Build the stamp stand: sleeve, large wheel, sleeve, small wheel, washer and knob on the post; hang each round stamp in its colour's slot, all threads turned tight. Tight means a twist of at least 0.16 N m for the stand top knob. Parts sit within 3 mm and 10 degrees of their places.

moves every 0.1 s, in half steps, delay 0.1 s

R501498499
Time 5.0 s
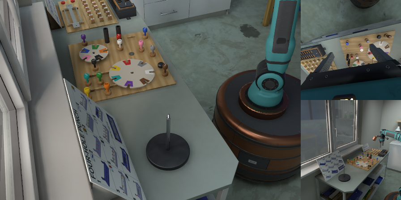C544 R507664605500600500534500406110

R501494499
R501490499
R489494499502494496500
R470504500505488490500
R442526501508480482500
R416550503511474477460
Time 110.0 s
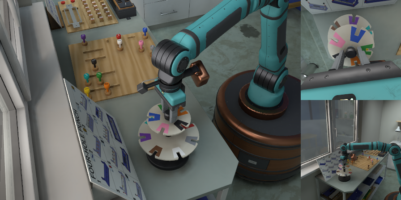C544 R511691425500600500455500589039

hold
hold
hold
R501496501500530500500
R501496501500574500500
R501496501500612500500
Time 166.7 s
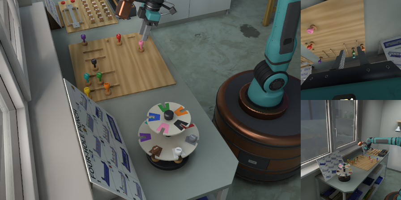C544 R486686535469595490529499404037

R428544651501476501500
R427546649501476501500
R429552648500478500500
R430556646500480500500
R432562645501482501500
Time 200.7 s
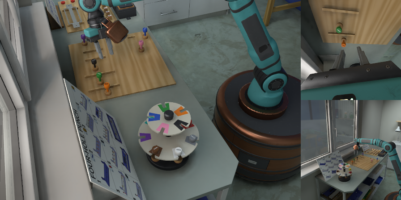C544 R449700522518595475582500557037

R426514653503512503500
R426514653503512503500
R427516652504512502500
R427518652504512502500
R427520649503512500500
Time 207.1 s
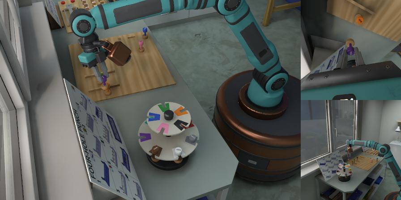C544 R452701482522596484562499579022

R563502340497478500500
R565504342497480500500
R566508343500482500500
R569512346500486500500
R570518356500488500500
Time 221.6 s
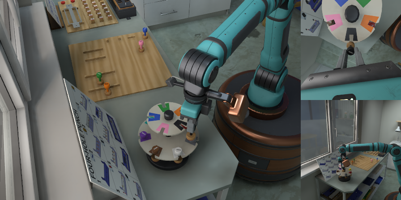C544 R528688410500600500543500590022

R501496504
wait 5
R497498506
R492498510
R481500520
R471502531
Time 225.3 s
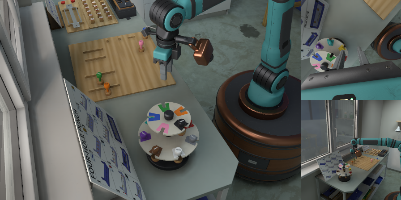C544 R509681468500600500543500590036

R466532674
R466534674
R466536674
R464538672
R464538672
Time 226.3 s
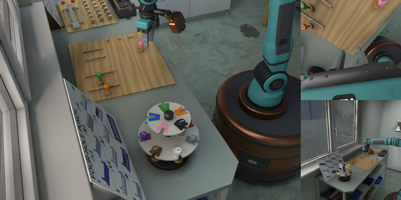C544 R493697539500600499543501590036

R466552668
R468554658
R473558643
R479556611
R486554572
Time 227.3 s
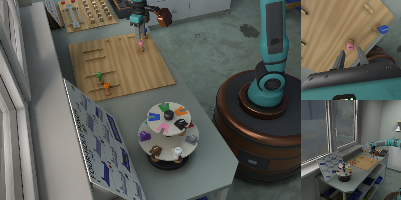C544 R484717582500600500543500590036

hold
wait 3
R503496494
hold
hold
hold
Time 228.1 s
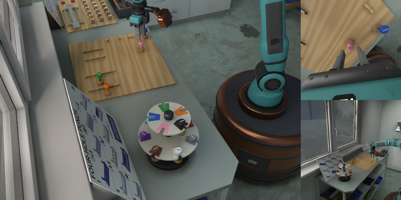C544 R484717581500600500543500590036

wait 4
R501502499
R501508499
R503522497
R503536497
R504540499
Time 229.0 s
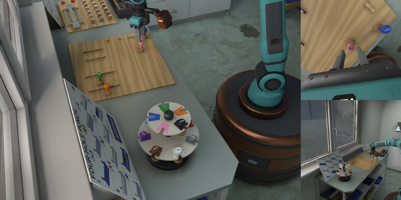C544 R484720581500600500543500590036

R503536500
R503524500
R501512499500500500463
hold
hold
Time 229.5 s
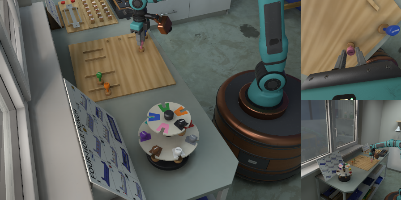C544 R484726581500600500543500590023

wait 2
R503494500
R502484496
R501466480
R501448459
R497434422
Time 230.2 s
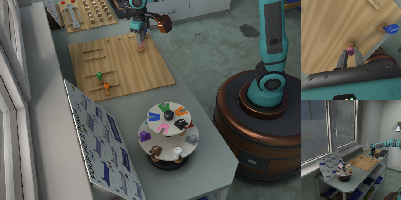C544 R484723580501600500543500590021

R494424389
R493422361
R492424348
R494428341
R494430338
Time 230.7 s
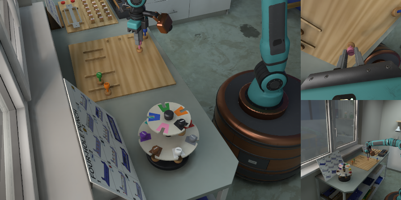C544 R483708555500600501544499590021

R493434334
R494438333
R494442333
R494444333
R495446330
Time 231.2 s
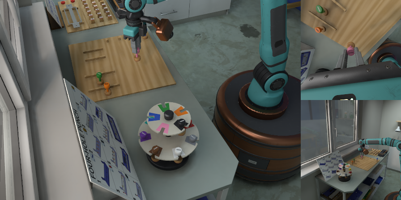C544 R482695521501600501544499590021

R496448328
R496452328
R499454329
R500460327
R502462326
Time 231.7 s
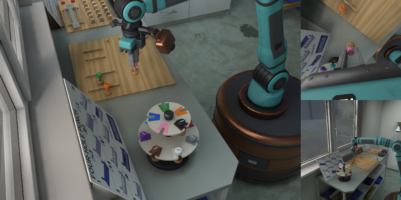C544 R481685485500600501544499590021

R503466327
R505468326
R508472326
R510476326
R516484327
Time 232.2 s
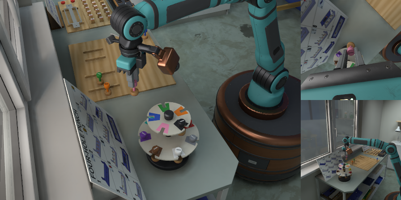C544 R482679449500600501544499590021

R523490328
R533502330
R545514338
R562532366
R573544399
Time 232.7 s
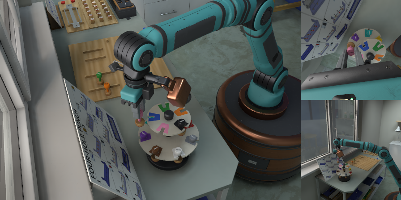C544 R489679413500600501543499590021

R574546444
R563542478
R544528498
R525514504
R511506503
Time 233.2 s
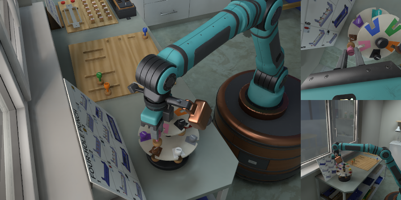C544 R501687404500600500543500590021

hold
hold
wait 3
R501496504
R501494507
hold
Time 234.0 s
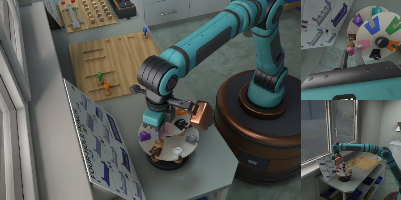C544 R502688404500600500543500590021

hold
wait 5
R503498506
R505500514
R511502527
R518502541
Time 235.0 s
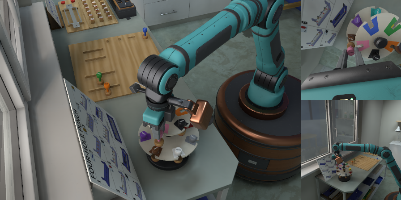C544 R502688405500600500543500590021

R520502546
R520504544
R514504530
hold
R503502506
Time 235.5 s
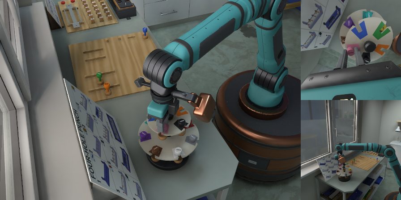C544 R505690413500600500543500590022

hold
hold
hold
R501496504499500501515
hold
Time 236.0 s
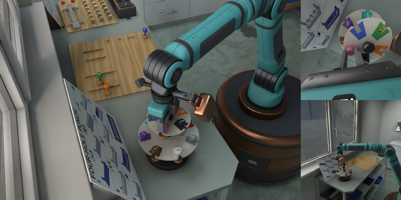C544 R506690413500600500543500590022

hold
hold
R501496501
R501492501
R500482503501500499500
R500468506
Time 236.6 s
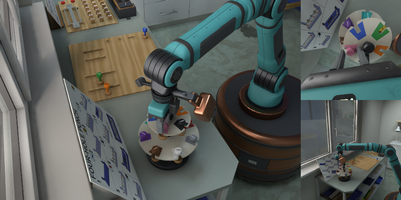C544 R506690413500600500543500590037

R494456514
R480458540
R460472569
R439492603
R425510626
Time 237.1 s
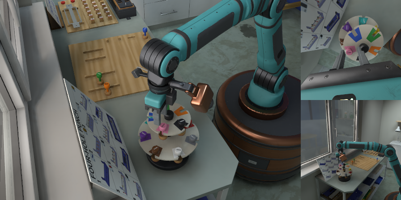C544 R502684418500600500543499590037

R416524643
R413530648
R412534650
R413538648
R413542648
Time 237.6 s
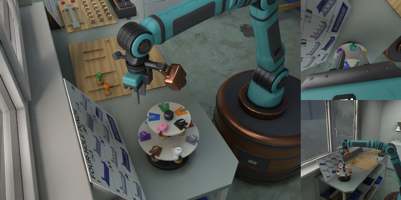C544 R485688446501600500543500590037

R413544648
R413548648500500503500
R415550647
R416554646
R418558642
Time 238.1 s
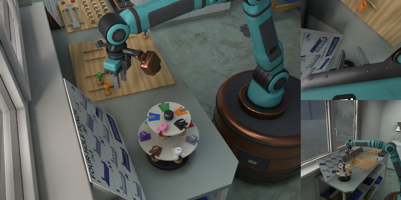C544 R466698476500600499543500590037

R423562629
R433564611
R455562578
R475554547
R491538519
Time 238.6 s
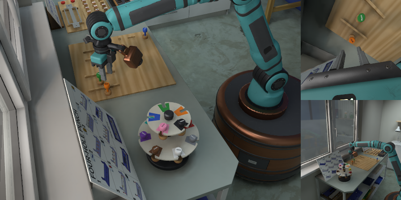C544 R450712501500600499543500590037

R498522507
hold
hold
hold
hold
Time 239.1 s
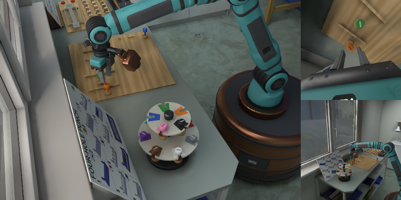C544 R449717504500600500543500590037

hold
R501498499
R502498496
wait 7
R503502500
R501508499
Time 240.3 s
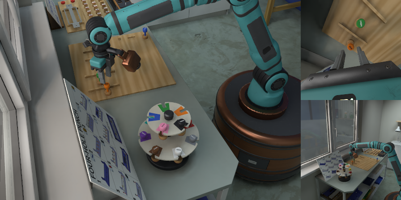C544 R449717503500600500543500590037

R501524499
R501536499
R503540500
R503534500
R503522500
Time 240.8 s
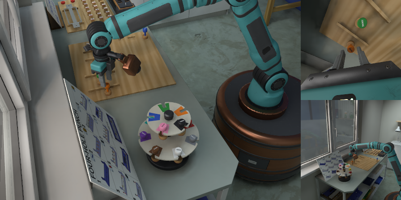C544 R449723503500600500543500590037

R503512500500500500463
R501504499
hold
hold
hold
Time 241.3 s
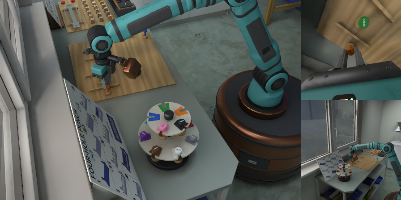C544 R449726503500600500543500590021

R501492501
R504484499
R516460491
R534436478
R562414455
R590404435
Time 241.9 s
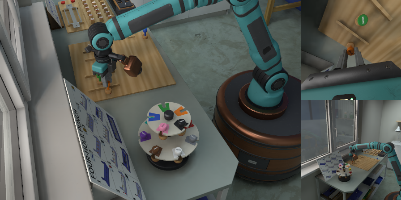C544 R451721501500600500543500590021

R610400419
R622406411
R627414407
R631422403
R633430402
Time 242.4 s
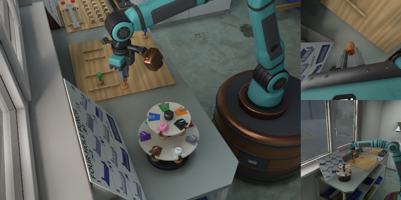C544 R473702486499600500543500590021

R635436399
R637444398
R637450395
R637458392
R636468391
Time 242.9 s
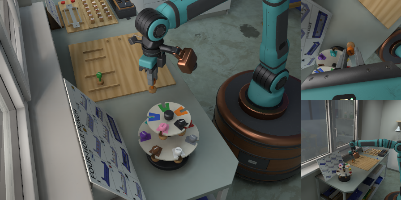C544 R501689465499600500543500590021

R629482389
R617494391
R588506407
R557514429
R528514456
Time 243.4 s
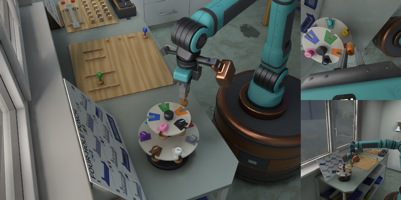C544 R526686443499600501543500590021

R511510477
R505504490
hold
hold
hold
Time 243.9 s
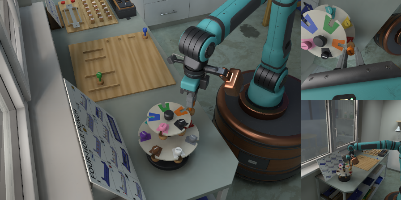C544 R530688437500600500543500590021

hold
hold
hold
R498496504
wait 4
R503498503
hold
hold
hold
R497498500
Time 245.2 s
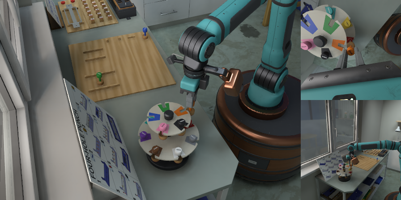C544 R530688437500600500543500590021

R492500497
R478502490
R465504483
R460504480
R463504480
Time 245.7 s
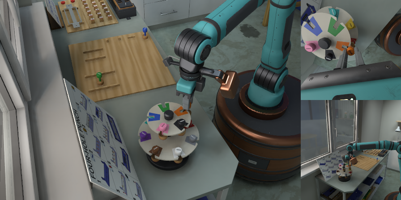C544 R526689435500600500543500590021

R475504487
hold
R497502500
hold
hold
hold
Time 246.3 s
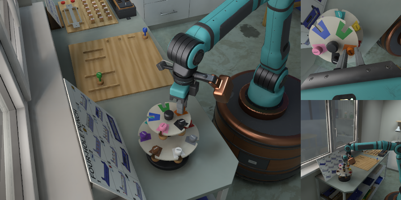C544 R522691432500600500543500590021

R500498503500500500515
hold
hold
R503496503
hold
R503490503
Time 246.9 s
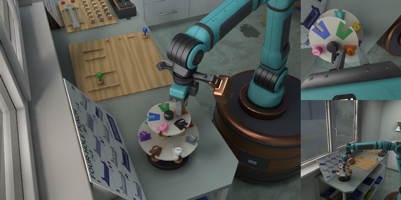C544 R521691432500600500543500590036

R501482504
R500466506
R498456515
R493456546500502500500
R487466581500504500500
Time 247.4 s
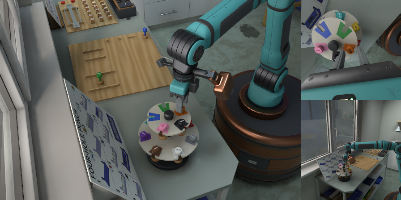C544 R521687433500600500543500590036

R481478622500508500500
R477488650500510500500
R474494666500514500500
R473500673500518500500
R473504676500520500500
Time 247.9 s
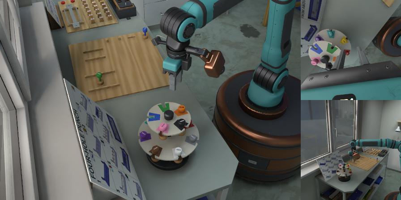C544 R517682457500600500548500588036

R473508676501522501500
R473510676501522501500
R473512676501524501500
R471514677503524500500
R471514677503524500500
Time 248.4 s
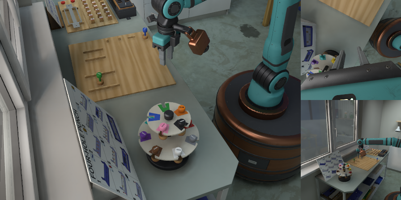C544 R510684492500600499561501579036

R473516676503524500500
R473518676500524500500
R473520676500524500500
R471520674501522501500
R471522674503522500500
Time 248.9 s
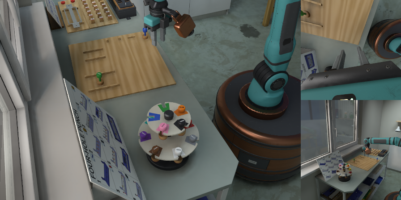C544 R504688529500600499574501568036

R471524674503524500500
R471528674503524500500
R473530673503524500500
R473534673503522500500
R471538671501520501500
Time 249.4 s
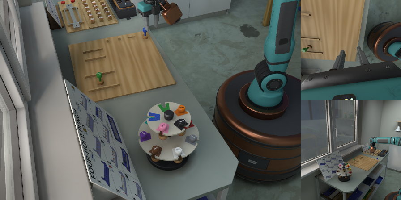C544 R497694565500600499584500555036

R473544670501518501500
R473552664501516501500
R475564652503512500500
R479574632503510500500
R485576591
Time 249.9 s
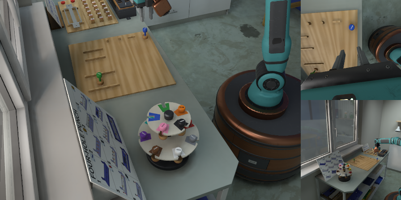C544 R491704599500600499590501544036

R493568552
R497548521
R500528506
hold
hold
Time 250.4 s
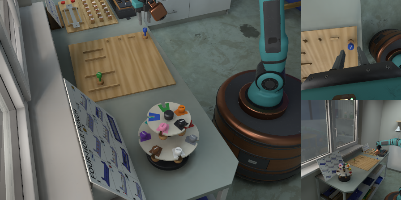C544 R489717611500600500591500541036

hold
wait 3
R504498496
R503498494
hold
hold
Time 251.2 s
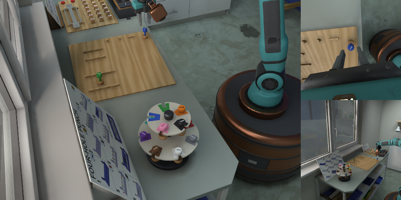C544 R489717611500600500591500541036

hold
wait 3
R501500499
R501508499
R503522497
R503536497
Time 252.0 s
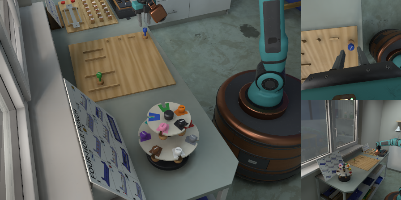C544 R489718610500600500591500541036

R503538497
R501534499
R503522500
R503512500500500500463
R503504500
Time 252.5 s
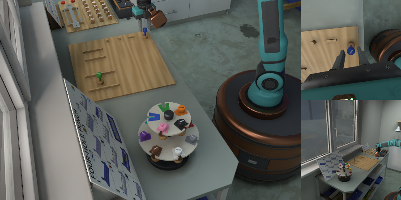C544 R489726610500600500591500541036

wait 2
R501498499
R501492499
R502484496
R501470477
R500456455
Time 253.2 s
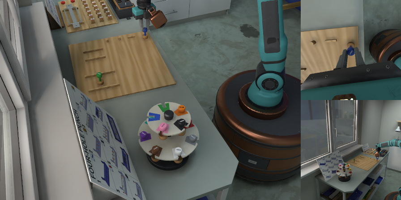C544 R489725610500600500591500541022

R499448415
R498444378
R496446350
R496450334
R496452328
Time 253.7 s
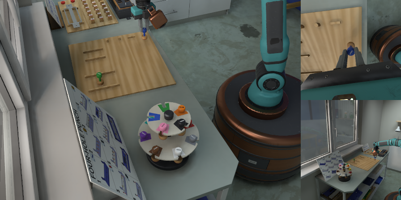C544 R488716592500600501591500541022

R496454326
R495456324
R495458324
R495460324
R496462323
